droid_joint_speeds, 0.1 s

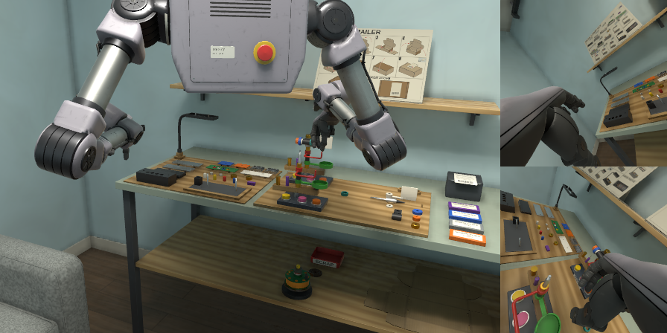R joints -10 29 128 27 -80 12, 408 -331 995, -7 4 -100, 99 12 -6, 37, tips 15 21 124, 23 73 125, 5 72 125, -11 40 66, -27 37 59. L joints -44 21 136 -17 -27 34, 339 310 1030, 50 0 -86, -86 0 -50, 96, tips 15 12 123, 26 -105 124, 5 -106 125, -16 -106 122, -40 -102 103. Torso joints 651. Base. Camera -1011 89 1377, 95 -12 -30, -12 -99 2

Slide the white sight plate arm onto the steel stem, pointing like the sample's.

[-0.24, 1.22, -0.53, 1.18, 1.00, -0.23, 0.62, 0.000, 0.000, 0.000, 0.000, 0.000, 0.000, 0.000, 0.000, 0.000, 0.000, 0.000, 0.000, 0.000, 0.000, 0.000, 0.02, -0.05, 0.01, 0.07, -0.02, -0.11, 0.00, 0.000, 0.000, 0.000, 0.000, 0.000, 0.000, 0.000, 0.000, 0.000, 0.000, 0.000, 0.000, 0.000, 0.000, 0.000, 0.000, 0.000, 0.000, 0.00]
